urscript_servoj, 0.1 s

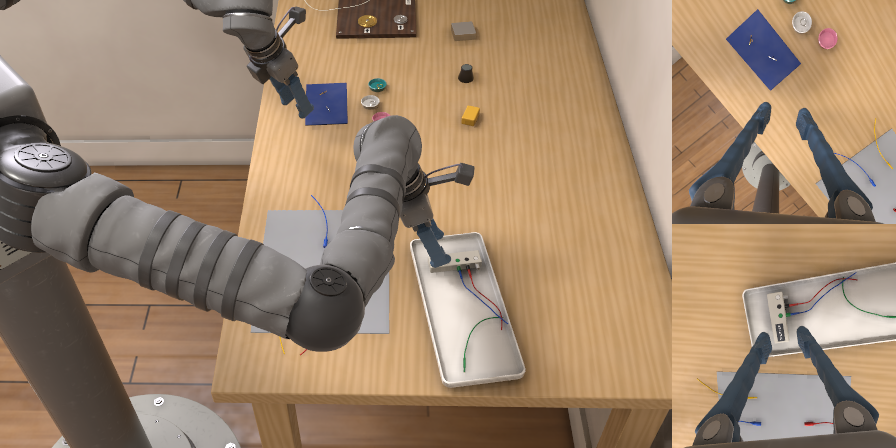R joints 66 64 -77 104 -149 94 47, 560 -414 869, 28 -18 -94, -55 -84 0, 39. L joints 93 16 -106 91 -132 85 56, 602 16 904, 33 2 -94, 1 -100 -2, 39. Camera -94 -1005 1872, 41 54 -73, 76 -64 -5
servoj([1.1569, 1.1119, -1.3511, 1.8089, -2.5983, 1.6342, 0.8286]) # right
rq_move(174) # right
servoj([1.6165, 0.2740, -1.8448, 1.5802, -2.3106, 1.4875, 0.9728]) # left
rq_move(174) # left

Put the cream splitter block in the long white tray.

servoj([1.2477, 1.2162, -1.3210, 1.8868, -2.5417, 1.7374, 0.7261]) # right
rq_move(92) # right
rq_move(92) # left
